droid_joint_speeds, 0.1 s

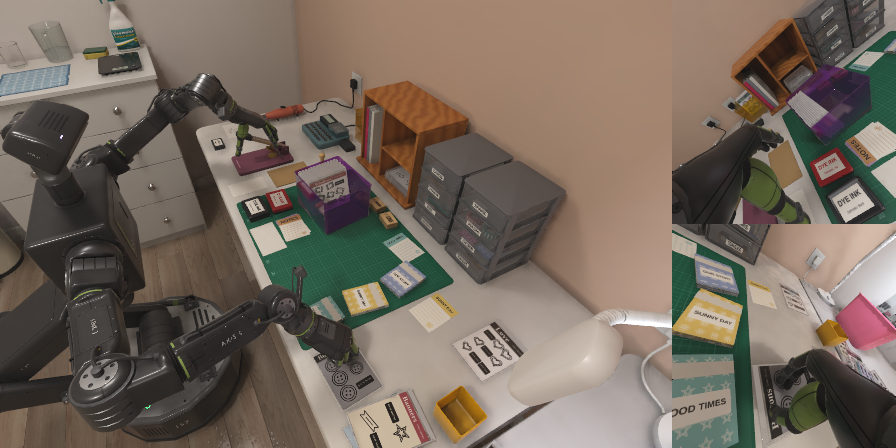R joints -22 101 20 100 69 -62 57, 470 -530 17, 2 0 -100, 82 -58 1, 28, tips 15 25 125, 24 68 125, 7 68 125, -10 40 67, -21 39 59. L joints 109 26 -71 93 75 -102 63, 505 75 211, 0 0 -100, -100 0 0, 96, tips 15 12 123, 21 -106 124, 4 -106 125, -13 -107 122, -28 -104 102. Torso joints 155. Camera 300 -893 802, 32 65 -69, 90 -44 -1

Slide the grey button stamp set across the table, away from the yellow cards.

[0.81, -1.37, 0.32, 0.52, -0.77, -1.30, -0.62, 0.68, 0.000, 0.000, 0.000, 0.000, 0.000, 0.000, 0.000, 0.000, 0.000, 0.000, 0.000, 0.000, 0.000, 0.000, 0.000, 0.00, 0.01, 0.00, 0.00, 0.00, 0.00, 0.00, 0.00, 0.000, 0.000, 0.000, 0.000, 0.000, 0.000, 0.000, 0.000, 0.000, 0.000, 0.000, 0.000, 0.000, 0.000, 0.000, 0.000]
